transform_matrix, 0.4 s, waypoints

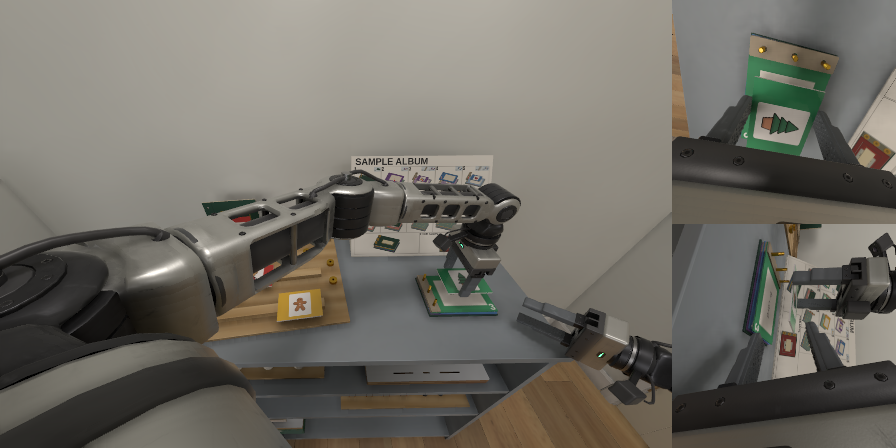R 567 -104 68, 11 98 -19, -17 20 96, 50. L 564 41 74, 0 0 -100, 78 63 0, 73. Base. Camera 108 53 503, 63 49 -60, 62 -79 0
right matrix: -0.979 -0.169 0.113 0.567 0.077 0.204 0.976 -0.104 -0.188 0.964 -0.187 0.068; gripper: 0.050
left matrix: -0.632 0.775 0.000 0.564 0.775 0.632 0.003 0.041 0.002 0.002 -1.000 0.074; gripper: 0.073
base: 0.000 0.000 0.000

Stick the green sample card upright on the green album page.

left matrix: -0.632 0.775 -0.005 0.567 0.775 0.632 0.010 0.038 0.011 0.002 -1.000 0.051; gripper: 0.069
